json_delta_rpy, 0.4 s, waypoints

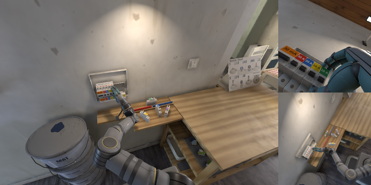R 627 125 1069, 92 40 7, -9 2 100, 40, tips 13 14 104, 18 67 105, 3 67 105. Base. Head -17 38. Camera 23 134 1526, 75 -23 -62, -29 -96 0

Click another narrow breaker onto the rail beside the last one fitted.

{"arm": {"position": {"x": -2.1, "y": -0.1, "z": -0.3}, "rotation": {"roll": 0.3, "pitch": -0.1, "yaw": 0.5}, "thumb": {"thumb_x": 0.0, "thumb_y": -1.3, "thumb_z": 0.1}, "index": {"index_x": 0.0, "index_y": 0.8, "index_z": 0.1}, "middle": {"middle_x": -0.1, "middle_y": 0.8, "middle_z": 0.1}}, "base": {"forward": -0.5, "left": -0.1, "turn_left": 0.0}, "head": {"pan": 0.2, "tilt": 0.0}}
